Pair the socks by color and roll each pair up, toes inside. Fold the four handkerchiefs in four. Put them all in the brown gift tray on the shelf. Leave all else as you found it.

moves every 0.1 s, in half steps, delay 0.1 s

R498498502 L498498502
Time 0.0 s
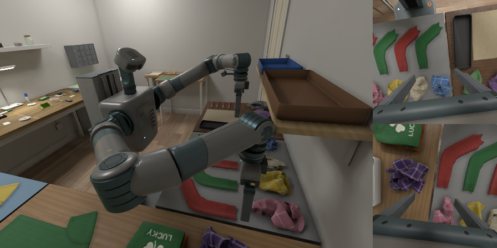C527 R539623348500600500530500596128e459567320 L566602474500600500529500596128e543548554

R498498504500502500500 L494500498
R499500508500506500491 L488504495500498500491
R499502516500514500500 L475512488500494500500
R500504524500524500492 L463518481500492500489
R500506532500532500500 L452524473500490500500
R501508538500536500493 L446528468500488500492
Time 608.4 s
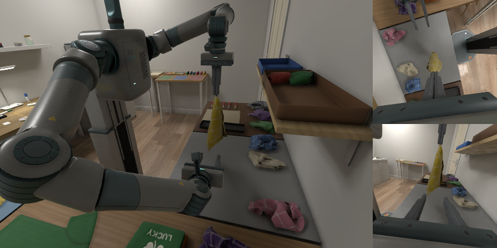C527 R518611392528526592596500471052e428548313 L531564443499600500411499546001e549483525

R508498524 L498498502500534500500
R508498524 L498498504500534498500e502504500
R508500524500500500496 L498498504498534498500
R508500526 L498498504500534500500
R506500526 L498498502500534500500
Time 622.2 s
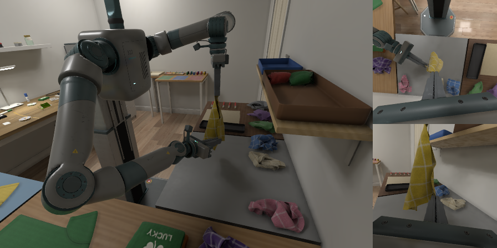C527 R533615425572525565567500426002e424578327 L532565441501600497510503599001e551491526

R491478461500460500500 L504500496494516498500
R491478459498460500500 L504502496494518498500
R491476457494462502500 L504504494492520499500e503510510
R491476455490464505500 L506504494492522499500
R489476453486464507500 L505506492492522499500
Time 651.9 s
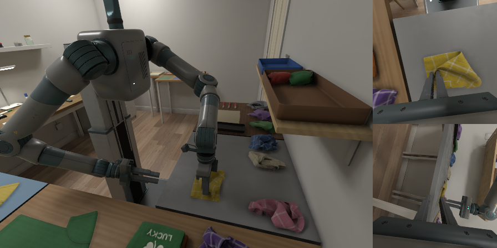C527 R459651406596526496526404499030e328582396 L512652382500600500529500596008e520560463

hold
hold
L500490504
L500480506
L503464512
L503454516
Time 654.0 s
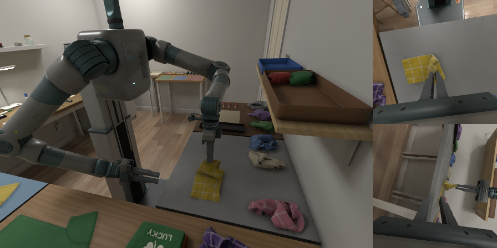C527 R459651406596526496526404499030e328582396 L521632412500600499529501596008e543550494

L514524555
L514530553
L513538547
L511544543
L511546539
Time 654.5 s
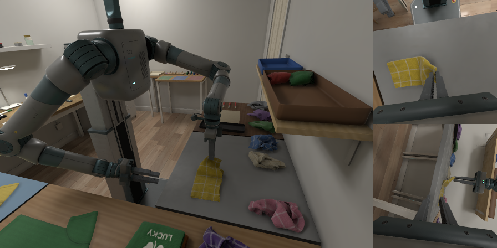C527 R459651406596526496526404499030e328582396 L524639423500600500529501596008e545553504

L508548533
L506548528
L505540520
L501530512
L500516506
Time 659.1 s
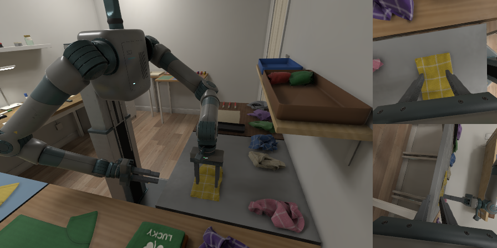C527 R459651406596526496526404499030e328582396 L514649391500600500405500530070e523570475

L500502500
L498508500
L498514500500498498500
L496518500
L498516500
L498514500500500500500
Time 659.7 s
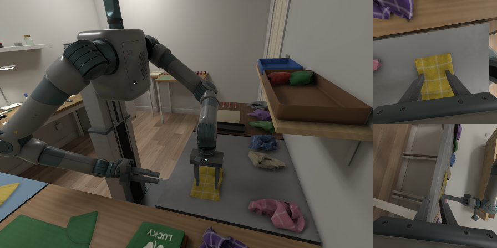C527 R459651406596526496526404499030e328582396 L514651390500600500404500529070e522571474

hold
hold
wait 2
L498500502
L498502502
L498504502
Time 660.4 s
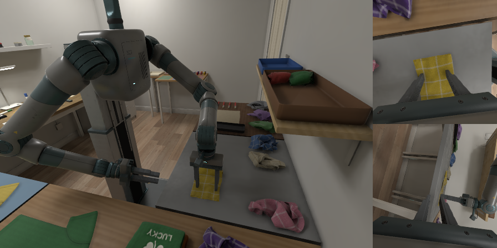C527 R459651406596526496526404499030e328582396 L514653390500600500404500529070e521572474

L498504502
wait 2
L498504502500502500500
L496504500500504500500
L492504501500510500500
L486502499500516500500
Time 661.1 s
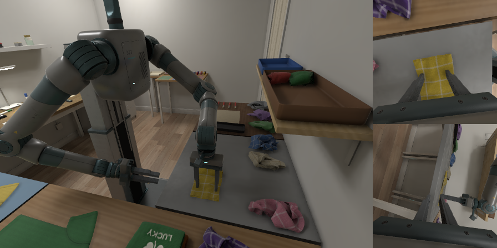C527 R459651406596526496526404499030e328582396 L514653390500600500405500531070e521572473

L482502499500524500500
L478502498500528500500
L476502498500532502500
L474502498500534502500
L474502500500534502500
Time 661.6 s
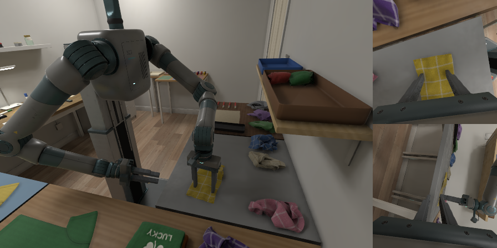C527 R459651406596526496526404499030e328582396 L510653389500600500411500546070e521571472

L474502500500534500500
L474504502500532500500
L472502506500534500500
L471502510500534502500
L469502512500534502500
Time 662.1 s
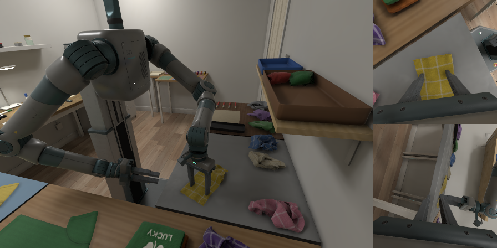C527 R459651406596526496526404499030e328582396 L504653389500600500428500569070e521570471

L469502514500534502500
L467502516500534500500
L467504516502534500500
L467504516502532500500
L465504517502532502500
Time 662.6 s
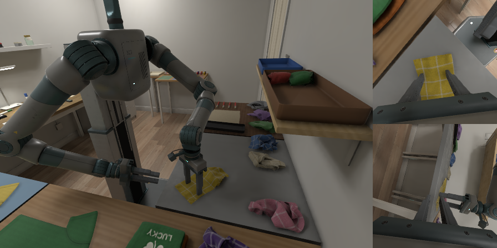C527 R459651406596526496526404499030e328582396 L498653391501600500448500585070e521569471

L465502519500532502500
L465504521500532502500
L465504521500532500500
L464504523502530500500
L462502525502528500500
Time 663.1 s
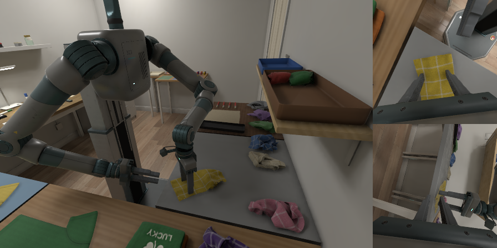C527 R459651406596526496526404499030e328582396 L491653395500600499469501595070e522569472

L460502527502526502500
L460502527500524502500
L460502527500524502500
L460504527500526500500
L462502525502524500500
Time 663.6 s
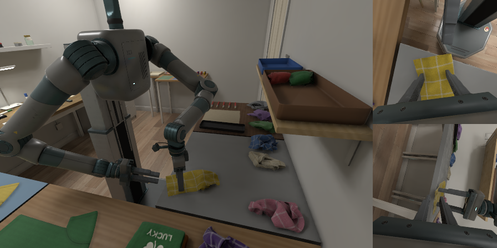C527 R459651406596526496526404499030e328582396 L482653399500600499488501599070e523569473

L464502525502522500500
L471504520502518500500
L479504516500514502500
L487502511
hold
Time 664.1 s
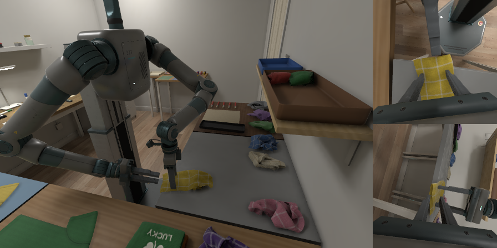C527 R459651406596526496526404499030e328582396 L476653403500600499503501600070e523569472

hold
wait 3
R500500500500500498503
R500502498500500498510
R500506494
R500508494500498500517
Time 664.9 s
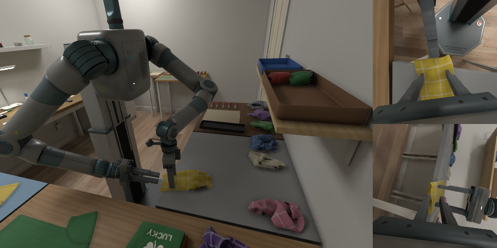C527 R459651406597526496526403499030e329582395 L476653403500600500503500600070e523569472

R501510492
R503510492
R510508493
R516506497
R522504498
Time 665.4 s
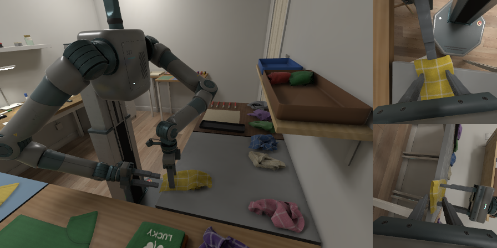C527 R461653404597526497526403499047e331584393 L476653403500600500503500600070e523569472

R524502498
R526500498
R524500498500500500489
R520500501
R514498501500500500475
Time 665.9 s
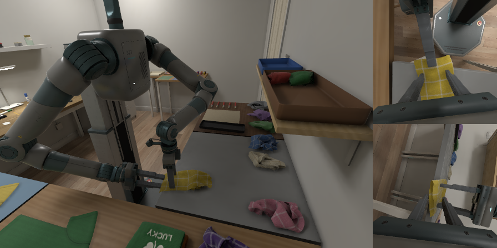C527 R466654403597526497526403499036e333588394 L476653403500600500503500600070e523569472

R508496501
R504494502498500500489
hold
R500496502
hold
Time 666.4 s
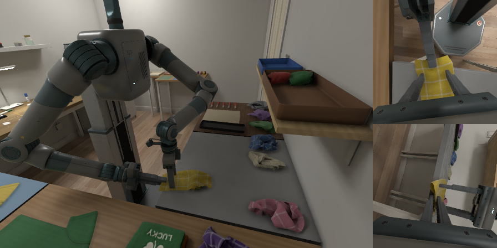C527 R468654403597526497526403500011e334588395 L476653403500600500503500600070e523569472

R500496502500500500495
hold
hold
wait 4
R498496502
hold
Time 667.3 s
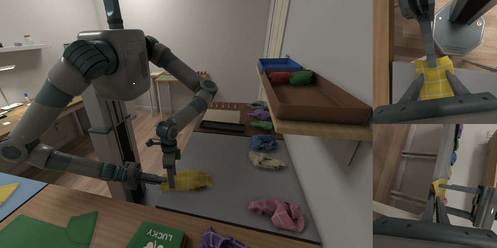C527 R468653403597526497526403499008e334588395 L476653403500600500503500600070e523569472

hold
hold
L500492504
R500500500502502498500 L503478508502502500497
L509456517502504498500
L516438531502508498497
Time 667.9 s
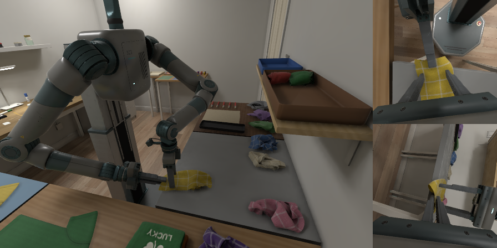C527 R468653403597525496525403499008e334588395 L476651404500600500504500600067e524567473

R498498502 L528430548500514500500
L539430565500518500497
L545434575500520500500
L548438577500522500496
R500494502500496502500 L552440577502524500500
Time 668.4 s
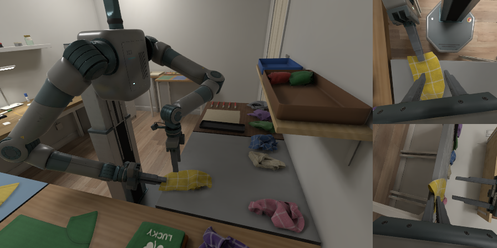C527 R468653403597525496525403498008e334588395 L484637416500600500516500599057e536556484

R504488502500492502500 L555442574502526500497
R508476501502486504500 L559446574502528500500
R514468499506482504500 L563448572502528500496
R520456499510476505500 L565448572502530502500
R526448498510472505500 L567448571500530502497
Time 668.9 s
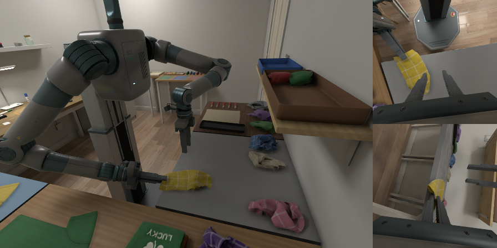C527 R469651403596528503528404499008e334586389 L495626430501600500534500594050e546546497

R528446498509468507500 L567450571500532500500
R524450500507468508500 L567450571500532500497
R522452500503468508500 L567452567502532500500
R520454501497468508500 L569454563502532500497
R522456498490468507500 L570462555502536500500
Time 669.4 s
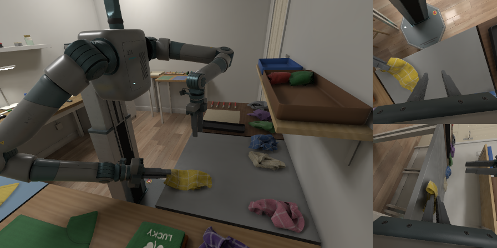C527 R475639402590533529534406500008e343578358 L512614447500600500558500582041e553531521

R522458498488470507500 L574466547500538500500
R524458498488470507500 L577472541500540500500
R524458498489470509500 L579474538500540500495
R524458498487468509500 L577474537500538500500
R524458498487470509500 L569476533500536500500
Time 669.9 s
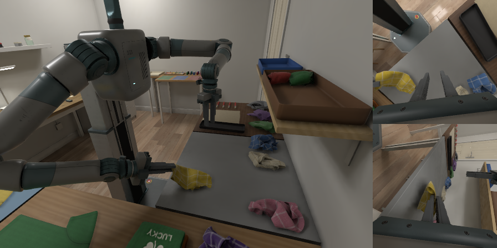C527 R480630402579541546538409517008e357568337 L529607456500600500579500561036e554522537

R526456498489472509500 L554480526500528498500
R530452496491478509500 L535486520500520498500
R536446493493484509500 L519492513
R544440493493492509500 L506496506500506500500
R550436492495498508500
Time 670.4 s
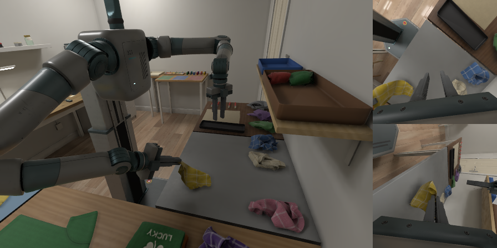C527 R487620400566551555540414531003e373559324 L539604461500600500588500547036e553520543

R555434490495504508500
R559434488497508508500
R563436487497512508500
R565438487497514508500
R567442485496518506500
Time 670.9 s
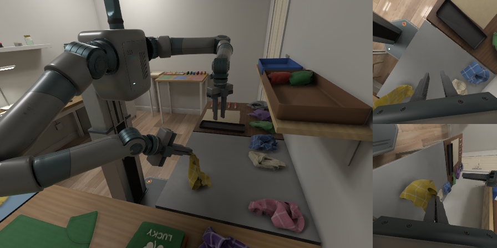C527 R500606397565557550547418532003e383567324 L539604461500600500589500546036e553520543

R569444483496520506500
R571446483499522508500
R573450481499524510500
R575454479497526510500
R573460479495528510500
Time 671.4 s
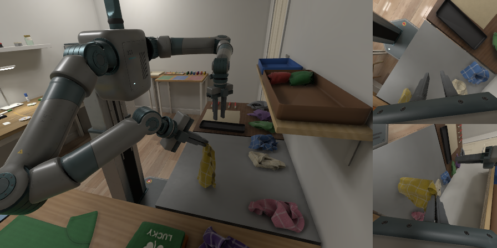C527 R516594393568563539558422525003e403578327 L539604461500600500589500546036e553520543

R573464479493530511500
R569470481493530511500
R565474481491530511500
R557478484491528511500
R547482487491524511500
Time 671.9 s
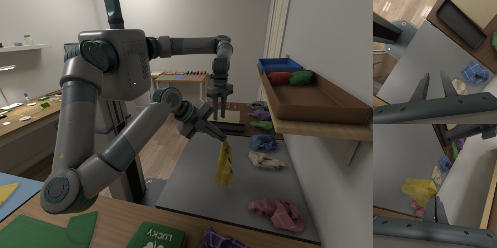C527 R531588388569569522567428515003e424583331 L539604461500600500589500546036e553520543

R533488492493518509500
R522492494494512504500 L498498502
R510494497
hold
hold
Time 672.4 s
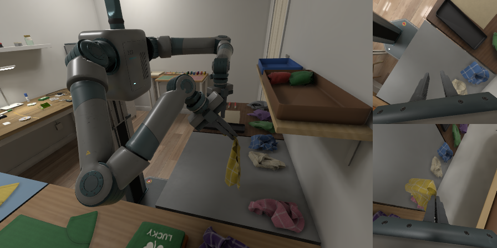C527 R539586386567574509573432510003e440583335 L539604461500600500589500546036e553520543

hold
hold
hold
hold
hold
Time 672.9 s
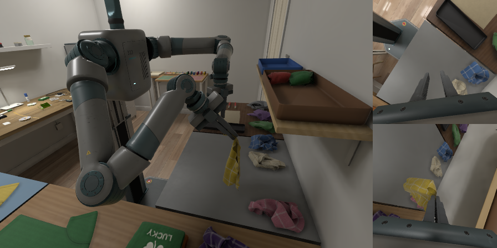C527 R539586386567574509573432510003e440583335 L539604461500600500589500546036e553520543

hold
hold
hold
hold
hold
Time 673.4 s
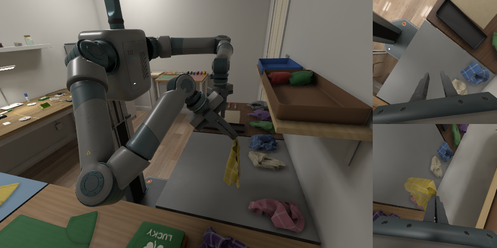C527 R539586386567574509573432510003e440583335 L539604461500600500589500546036e553520543

hold
hold
hold
hold
hold
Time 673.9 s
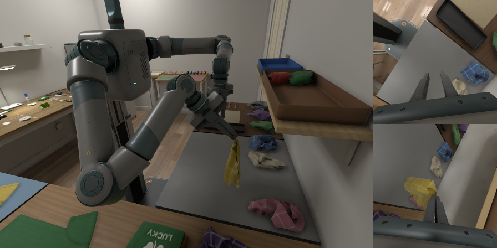C527 R539586386567574509573432510003e440583335 L539604461500600500589500546036e553520543

hold
hold
R502502504500502504500 L500502498500494500500
R507506510498504506500 L499504492500490500500
R513516517499506510500 L499510482500482500500
R520524521499508514500 L498516474500474498503
